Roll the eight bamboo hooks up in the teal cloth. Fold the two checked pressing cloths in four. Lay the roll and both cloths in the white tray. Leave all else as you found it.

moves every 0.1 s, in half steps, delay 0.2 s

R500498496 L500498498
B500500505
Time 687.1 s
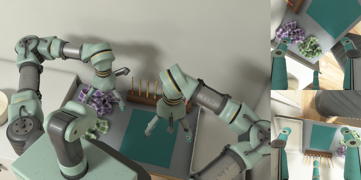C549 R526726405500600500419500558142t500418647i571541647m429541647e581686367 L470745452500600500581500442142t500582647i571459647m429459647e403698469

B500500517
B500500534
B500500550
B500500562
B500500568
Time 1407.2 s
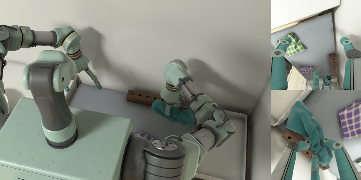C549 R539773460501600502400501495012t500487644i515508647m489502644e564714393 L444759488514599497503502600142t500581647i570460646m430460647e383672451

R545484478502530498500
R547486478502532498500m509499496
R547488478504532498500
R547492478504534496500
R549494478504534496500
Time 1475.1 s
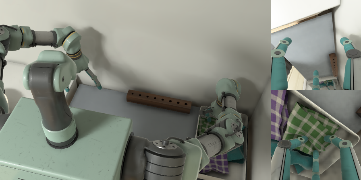C549 R588793454500600500523500597055t500465647i531518647m470517646e568715388 L444759488513599497503502600142t500581647i570460646m430460647e383672451

Rt500494500i503502499m494504500
R496498496t500495500m497502500
Ri504502500m498501500
Rt500499500
R498496496t500498500i504502500m497501500
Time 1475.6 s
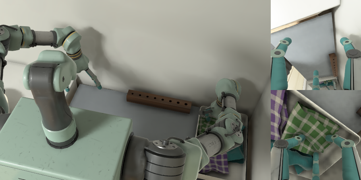C549 R588793454500600500523500597068t500457646i535520646m464521646e568715388 L444759488513599497503502600142t500581647i570460646m430460647e383672451

R498498496
hold
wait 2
R498490498
R498482496m499501500
R498474496
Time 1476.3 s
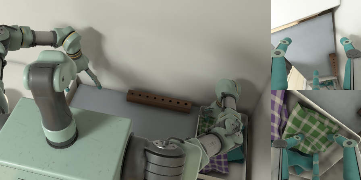C549 R588794454500600500523500597073t500455646i538522646m462522646e568715388 L444759488513599497503502600142t500581647i570460646m430460647e383672451

R498470496
R498466496
R498464496
R494462496500498496500
R490462494498496494500
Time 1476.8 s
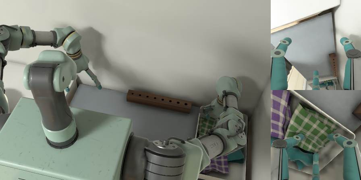C549 R588788454500600501523499597074t500455646i539522646m461523646e571714386 L444759488513599497503502600142t500581647i570460646m430460647e383672451

R485458487498494492500
R479456483498492492500
R473454479498492492500
R471454479496492494500
R477466483
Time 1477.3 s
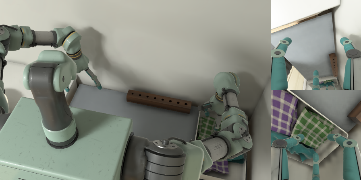C549 R585780452506600500518499598074t500455646i539522646m461523646e574714382 L444759488513599497503502600142t500581647i570460646m430460647e383672451

R486478489498496498500
hold
hold
hold
hold
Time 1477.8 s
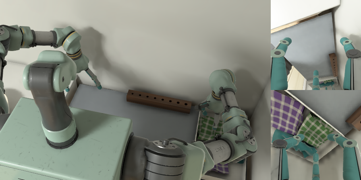C549 R583776450507600499516500599074t500455646i539522646m461523646e576713380 L444759488513599497503502600142t500581647i570460646m430460647e383672451

hold
R498496500
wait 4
R470484495t500496500i504503500m497502500
R440470491
R416460488500500498500t500492500i507504500m493504500
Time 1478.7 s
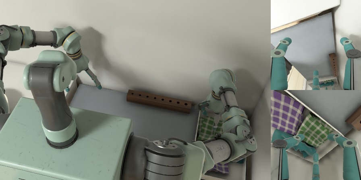C549 R581775450507600499516500599078t500453646i540523646m460523646e576713380 L444759488513599497503502600142t500581647i570460646m430460647e383672451

R411456486t500497500i503502500m497502500
R408462488t500492500i508504500m492504500
R408468488498502498500t500497500i503502500m497502500
R408476490t500492500i507504500m493504500
R408482490500502500500t500497500i503502500m497502500
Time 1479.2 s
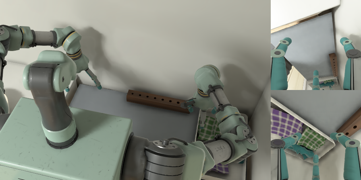C549 R562768448509600499517500599095t500445646i548528646m452528646e576713380 L444759488513599497503502600142t500581647i570460646m430460647e383672451

R408484492500502500500t500493500i507504500m493504500
R408486492500504502500t500498500i502501500m498501500e473508529
R408488490t500493500i506503500m494504500e469508531
R406490490500504502500t500498500i502501500m498501500e466508532
R408488492t500493500i506504500m494504500e466504534
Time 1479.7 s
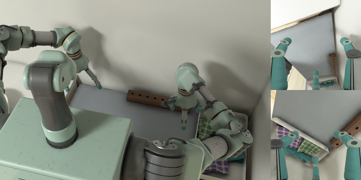C549 R544766447508600498519500598111t500436647i555532647m445532647e572714385 L444759488513599497503502600142t500581647i570460646m430460647e383672451

R408490492502504500500t500498500i502501500m498501500
R410490492t500493500i506504500m494503500
R408492492500504502500t500498500i502501500m498501500
R410492494500504502500t500493500i507504500m494504500
R410494494t500498500i502501500m498501500e450504540
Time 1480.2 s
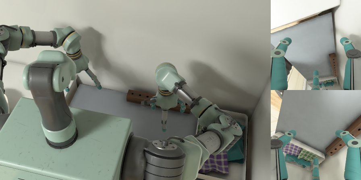C549 R525765446508600499521500598124t500430647i560535647m440535647e566714392 L443759488513599497503502600142t500581647i570460646m430460647e383672451

R410496494t500493500i506503500m494504500e446506540
R414496494500502500500e446508536
R438496495m496502500e461504526
R466496496
hold
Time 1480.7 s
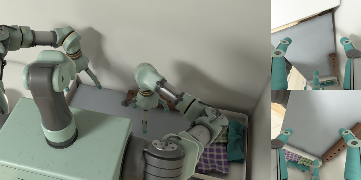C549 R508764445508600499523500597140t500422647i567539647m433539647e557714399 L443759488514599497503502600142t500581647i570460646m430460647e383672451

R498496498500502502500
hold
hold
R502498496
hold
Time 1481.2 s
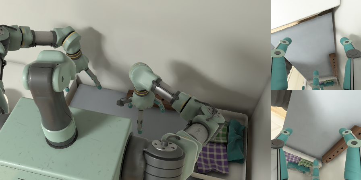C549 R508764445507600498524500597140t500422647i567539647m432539647e556714400 L443759488514599497503502600142t500581647i570460646m430460647e383672451

hold
hold
hold
hold
hold
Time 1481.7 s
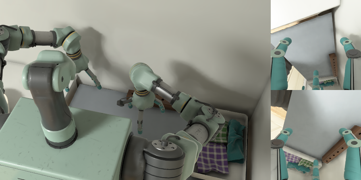C549 R508764445507600498524500597140t500422647i567539647m432539647e556714400 L443759488514599497503502600142t500581647i570460646m430460647e383672451

hold
hold
hold
hold
hold
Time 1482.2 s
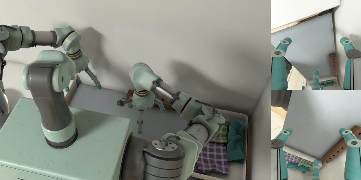C549 R508764445507600498524500597140t500422647i567539647m432539647e556714400 L443759488514599497503502600142t500581647i570460646m430460647e383672451

done
